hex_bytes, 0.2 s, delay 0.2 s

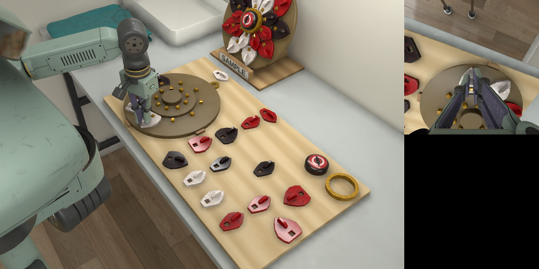R -169 730 808, 0 100 0, -81 0 58, 6. Base. Camera 787, -1 71 71, 100 2 0

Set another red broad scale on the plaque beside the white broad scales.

800800800800800800D24800800800
